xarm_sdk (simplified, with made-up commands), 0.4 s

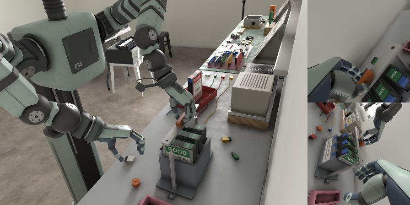R 424 -197 207, 29 2 -96, 61 76 20, 43, tips 13 11 104, 18 67 105, 4 68 105, -11 67 102. L 500 -11 219, -1 -1 -100, -99 13 0, 10, tips 12 -28 104, 18 -51 105, 3 -50 105, -11 -49 102. Base. Camera 758 -570 650, -46 73 -51, 87 48 -11
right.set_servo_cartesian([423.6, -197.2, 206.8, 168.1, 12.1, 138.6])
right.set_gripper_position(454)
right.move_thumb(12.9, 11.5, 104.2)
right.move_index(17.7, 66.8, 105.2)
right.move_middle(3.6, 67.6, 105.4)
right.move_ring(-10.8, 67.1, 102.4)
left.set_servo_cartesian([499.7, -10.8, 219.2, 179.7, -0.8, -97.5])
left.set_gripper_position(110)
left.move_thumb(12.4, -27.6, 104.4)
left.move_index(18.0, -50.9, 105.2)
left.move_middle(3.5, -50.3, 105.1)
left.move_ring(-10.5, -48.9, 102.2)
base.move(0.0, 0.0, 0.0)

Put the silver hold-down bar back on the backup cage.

right.set_servo_cartesian([423.7, -196.5, 207.0, 168.2, 12.2, 138.6])
right.set_gripper_position(461)
right.move_thumb(13.0, 11.3, 104.2)
right.move_index(17.7, 67.0, 105.2)
right.move_middle(3.7, 67.9, 105.5)
right.move_ring(-10.8, 67.3, 102.4)
left.set_servo_cartesian([509.5, -17.3, 208.7, 180.3, -1.0, -97.4])
left.set_gripper_position(0)
left.move_thumb(13.4, -43.0, 99.2)
left.move_index(17.0, -42.2, 102.1)
left.move_middle(3.5, -47.2, 104.1)
left.move_ring(-10.6, -46.6, 101.4)
base.move(0.0, -0.1, 0.0)
